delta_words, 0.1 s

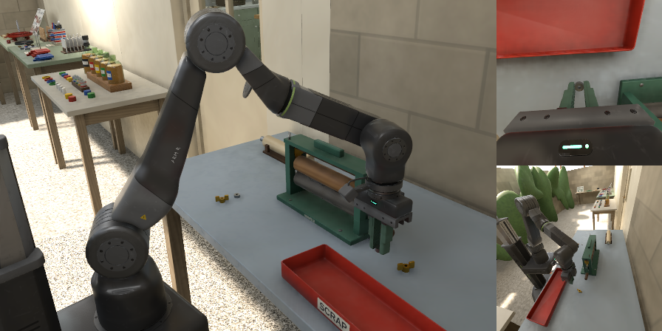R 239 549 827, 0 100 0, -52 0 85, 17. Base. Camera 619, -2 40 92, 100 6 0

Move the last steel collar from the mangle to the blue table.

R left 1 down 38 near 9 tipaway 0 close 17
